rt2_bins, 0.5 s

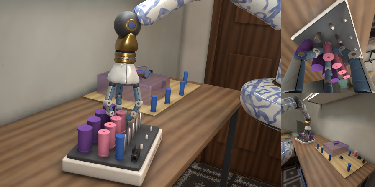R 479 452 102, -4 13 -99, -68 73 13, 30, tips 0 -24 146, 21 12 147, -19 11 146. Base. Camera 36 1164 445, 45 -84 -31, -87 -49 6

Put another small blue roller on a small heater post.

0 131 106 166 116 116 85 186 128 127 128 128 128 128 127 129 128 128 128 128
